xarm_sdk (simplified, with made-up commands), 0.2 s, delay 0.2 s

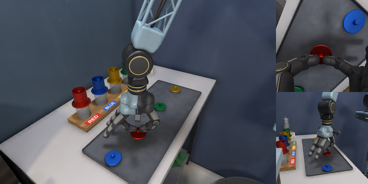R 528 344 59, 1 1 -100, 78 63 1, 6, tips 0 -18 159, 30 111 168, 0 12 161, -30 111 168. Camera 217 680 530, 56 -62 -55, -75 -66 -2
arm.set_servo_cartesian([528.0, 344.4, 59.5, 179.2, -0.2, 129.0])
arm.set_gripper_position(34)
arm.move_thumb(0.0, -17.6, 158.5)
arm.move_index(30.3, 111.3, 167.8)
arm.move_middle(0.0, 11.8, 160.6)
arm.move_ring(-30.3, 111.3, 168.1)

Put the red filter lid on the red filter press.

arm.set_servo_cartesian([568.4, 353.0, 146.0, 179.4, 0.2, 134.9])
arm.set_gripper_position(0)
arm.move_thumb(0.0, -10.5, 154.4)
arm.move_index(30.3, 102.0, 172.9)
arm.move_middle(0.0, 0.8, 154.6)
arm.move_ring(-30.3, 108.6, 169.8)
